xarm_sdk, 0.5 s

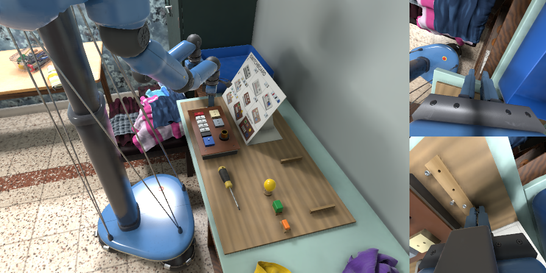R 422 218 832, 0 0 -100, 35 94 0, 8. L 374 390 871, 0 0 -100, 99 16 0, 17. Base. Camera 111 -872 1681, 18 70 -69, 97 -24 0
right.set_servo_cartesian([421.9, 217.6, 832.0, 180.0, 0.0, 159.6])
right.set_gripper_position(75)
left.set_servo_cartesian([373.8, 390.0, 871.2, -179.9, -0.3, 99.3])
left.set_gripper_position(153)
base.move(0.0, 0.0, 0.0)

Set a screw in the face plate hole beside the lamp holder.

right.set_servo_cartesian([421.7, 217.8, 831.8, 179.9, 0.0, 159.6])
right.set_gripper_position(42)
left.set_servo_cartesian([373.8, 390.0, 871.2, -179.8, -0.2, 99.1])
base.move(-0.1, 0.0, 0.0)
